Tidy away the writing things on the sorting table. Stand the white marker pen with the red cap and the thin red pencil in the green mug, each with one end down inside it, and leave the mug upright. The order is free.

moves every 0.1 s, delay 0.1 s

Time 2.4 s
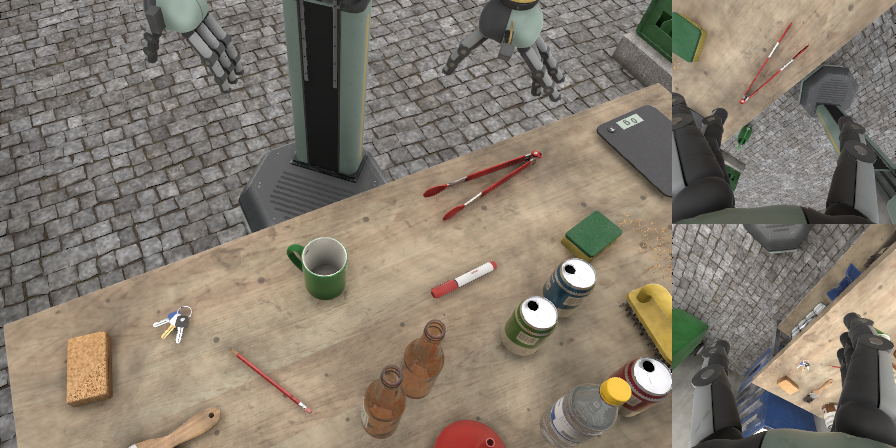C557 R443648426500600501594501465126t500425645i523574647m500574647r477574647e398563488 L568653426500600500407500536126t500576645i523397629m500426647r477397629e497567448

R500520502e500522499 L500520502e500521499
R500519501e501521499 L500518501e500521500
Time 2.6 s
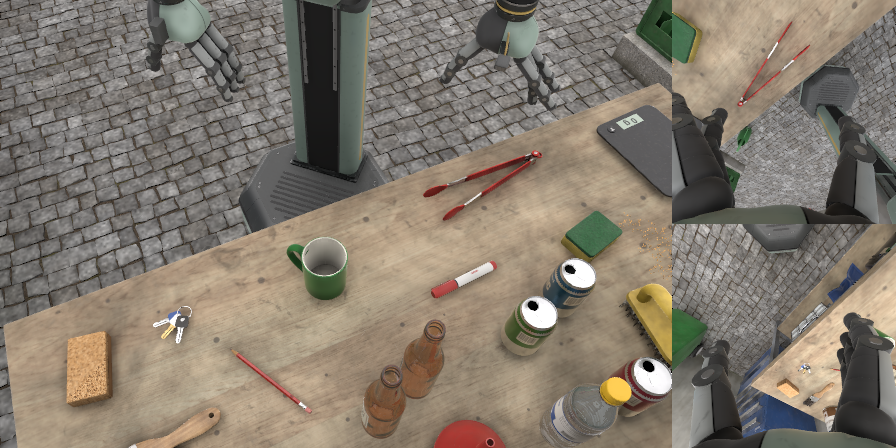C557 R443652426499600501594501465126t500425645i523574647m500574647r477574647e398567488 L568658426500600500407500536126t500576645i523397629m500426647r477397629e497572448

R499520501e501522499 L500520501e500522500
R499520501e501522499 L499520501e499522500
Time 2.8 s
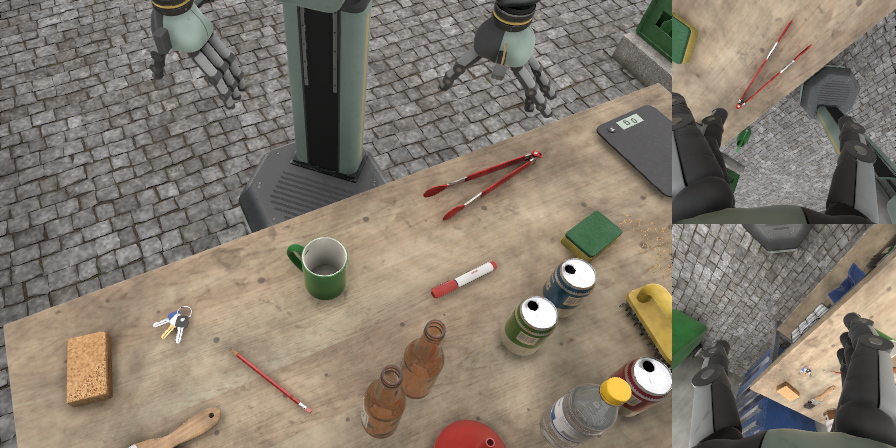C557 R443657426500600501594501465126t500425645i523574647m500574647r477574647e398572488 L568662426500600500407500536126t500576645i523397629m500426647r477397629e498576448

R500520502e500522499 L499520502e499522499
R500520502e500521499 L500519502e499521499
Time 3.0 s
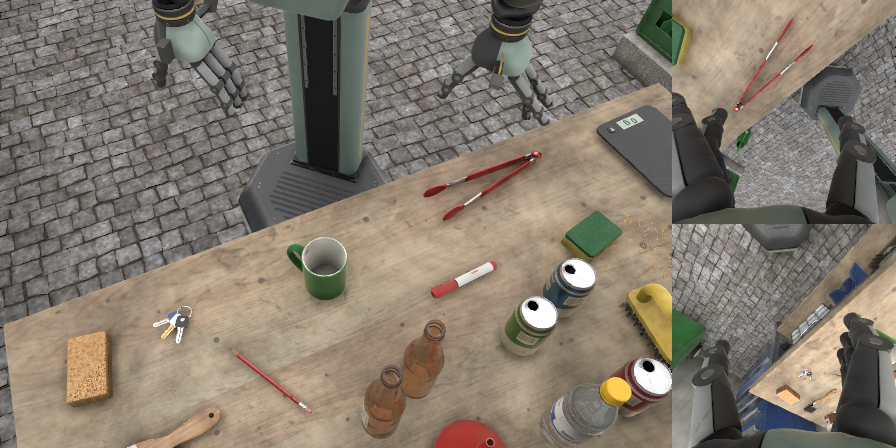C557 R443661426499600501594501465126t500425645i523574647m500574647r477574647e398576488 L568667425500600500407500536126t500576645i523397629m500426647r477397629e498581448

R499519502e501520499 L500519502e500520500
R499519501e501521499 L500520501e500521500
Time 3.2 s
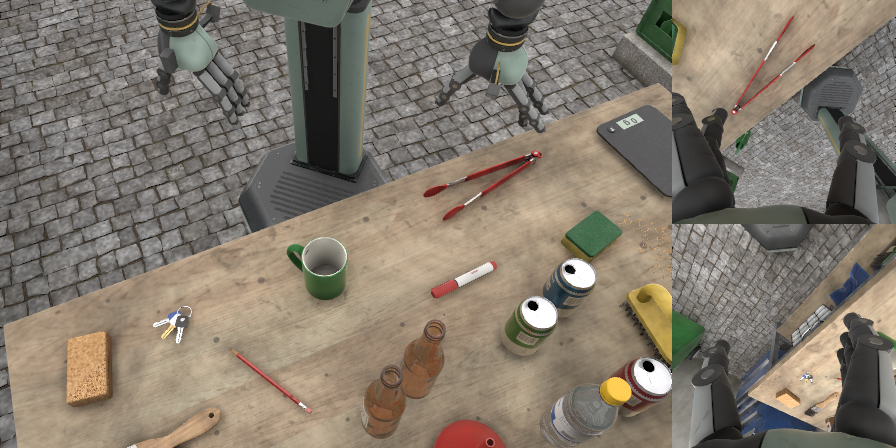C557 R443666426500600501594501465126t500425645i523574647m500574647r477574647e398581488 L568671426500600500407500536126t500576645i523397629m500426647r477397629e497585448

R500519501e501522499 L499519501e500522500
R500521501e501522499 L499520501e499522500
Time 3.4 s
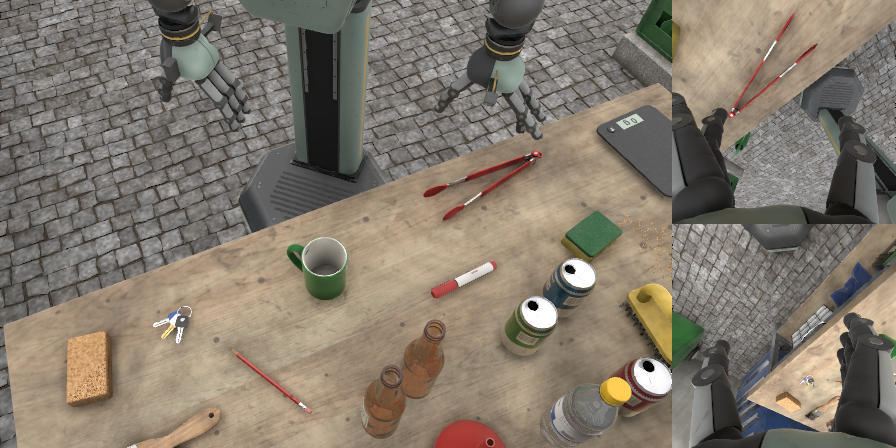C557 R443670426499600501594501465126t500425645i523574647m500574647r477574647e398585488 L568675426500600500407500536126t500576645i523397629m500426647r477397629e498589448

R500520502e501521499 L500519501e499521500
R500518502e501521500 L500518502e500520500
